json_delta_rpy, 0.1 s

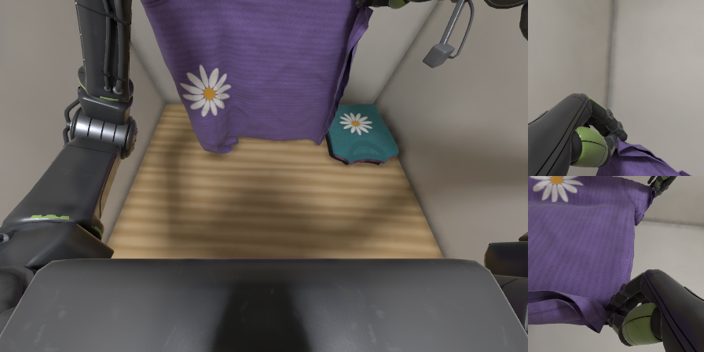R 596 -225 509, 87 -2 -49, 17 95 26, 0, tips 17 48 121, 23 60 126, 3 54 124, -12 51 122, -27 53 109. L 600 211 628, 92 0 -40, -30 -67 -68, 0, tips 11 -56 117, 23 -54 124, 2 -61 127, -12 -52 122, -28 -53 109. Base. Head 0 60. Camera 91 -1 645, 50 0 -87, 0 -100 0

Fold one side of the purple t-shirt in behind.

{"right": {"position": {"x": -7.8, "y": -0.1, "z": -6.0}, "rotation": {"roll": 0.4, "pitch": 0.6, "yaw": -0.2}}, "left": {"position": {"x": -8.4, "y": -0.3, "z": -5.8}, "rotation": {"roll": 0.1, "pitch": 0.6, "yaw": -0.1}}}
